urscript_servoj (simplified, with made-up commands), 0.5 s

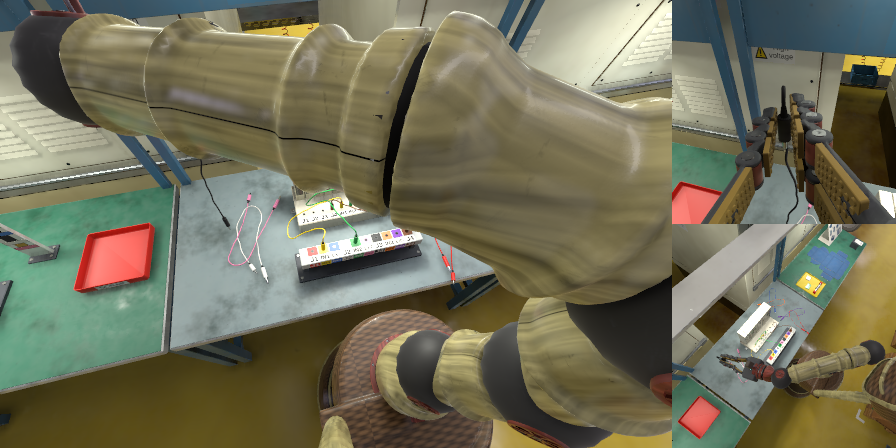R joints -50 -13 18 94 -68 35 -104, 561 397 696, 91 25 -34, 27 -96 1, 12. Torso joints 247. Base. Camera 40 179 923, 50 -12 -85, -23 -97 0
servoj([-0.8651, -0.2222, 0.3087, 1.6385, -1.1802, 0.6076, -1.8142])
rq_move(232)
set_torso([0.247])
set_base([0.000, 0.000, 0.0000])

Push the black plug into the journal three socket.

servoj([-0.8653, -0.2220, 0.3090, 1.6382, -1.1813, 0.6077, -1.8134])
rq_move(241)
set_base([0.000, 0.000, -0.0001])
